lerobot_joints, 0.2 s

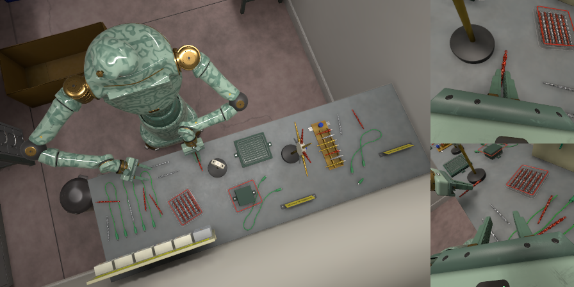R joints 93 59 -114 122 51 -20 -146, 467 -122 124, 41 67 -62, 85 -52 0, 46. L joints 66 39 -97 122 42 -101 -53, 466 142 41, 66 3 -75, 5 -100 0, 7. Torso joints 303. Base. Camera 672 162 1463, -18 7 -98, 31 95 1
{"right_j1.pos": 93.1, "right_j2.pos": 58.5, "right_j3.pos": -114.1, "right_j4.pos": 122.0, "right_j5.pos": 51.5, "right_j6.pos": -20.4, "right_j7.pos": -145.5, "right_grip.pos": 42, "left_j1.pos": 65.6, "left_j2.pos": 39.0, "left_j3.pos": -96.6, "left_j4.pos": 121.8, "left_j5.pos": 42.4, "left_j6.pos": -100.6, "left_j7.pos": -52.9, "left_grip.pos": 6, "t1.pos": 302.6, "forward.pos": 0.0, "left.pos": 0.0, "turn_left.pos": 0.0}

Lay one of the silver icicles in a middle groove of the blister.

{"right_j1.pos": 101.5, "right_j2.pos": 55.1, "right_j3.pos": -129.3, "right_j4.pos": 118.1, "right_j5.pos": 53.1, "right_j6.pos": -1.5, "right_j7.pos": -159.9, "right_grip.pos": 42, "left_j1.pos": 63.6, "left_j2.pos": 40.2, "left_j3.pos": -93.1, "left_j4.pos": 127.5, "left_j5.pos": 51.4, "left_j6.pos": -115.8, "left_j7.pos": -40.3, "left_grip.pos": 4, "t1.pos": 302.7, "forward.pos": 0.0, "left.pos": -0.1, "turn_left.pos": 0.0}
